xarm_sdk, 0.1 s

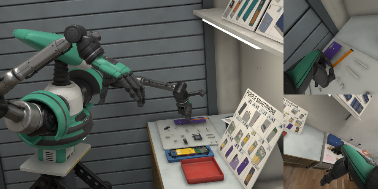R 414 -413 1301, 0 0 -100, 100 0 0, 96, tips 15 -12 123, 21 106 124, 4 106 125, -13 107 122, -28 104 102. L 429 563 891, 1 0 -100, 2 -100 0, 1, tips 18 -34 107, 19 -56 108, 7 -45 64, -10 -42 58, -22 -41 52. Base. Camera 797 -1554 1650, -26 93 -27, 96 25 -9
right.set_servo_cartesian([414.4, -412.6, 1301.0, -179.8, 0.0, 90.0])
right.set_gripper_position(850)
right.move_thumb(14.9, -12.0, 123.1)
right.move_index(21.1, 105.6, 124.2)
right.move_middle(3.9, 106.3, 125.3)
right.move_ring(-12.5, 106.7, 121.6)
right.move_little(-28.1, 104.4, 102.2)
left.set_servo_cartesian([428.7, 563.5, 891.3, 179.8, -0.5, 1.4])
left.set_gripper_position(7)
left.move_thumb(17.8, -34.4, 106.6)
left.move_index(18.5, -55.9, 108.2)
left.move_middle(6.5, -44.5, 64.3)
left.move_ring(-9.6, -41.5, 57.5)
left.move_little(-21.7, -41.0, 52.5)
base.move(0.0, 0.0, 0.0)

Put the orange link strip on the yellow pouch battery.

right.set_servo_cartesian([414.7, -412.8, 1300.8, -179.8, 0.0, 90.0])
left.set_servo_cartesian([433.6, 543.5, 897.0, 179.8, -0.5, -8.6])
left.set_gripper_position(1)
left.move_thumb(18.0, -38.4, 104.9)
left.move_index(19.6, -52.7, 105.3)
left.move_middle(6.5, -44.6, 64.3)
left.move_ring(-9.7, -40.9, 58.0)
left.move_little(-21.4, -41.0, 52.5)
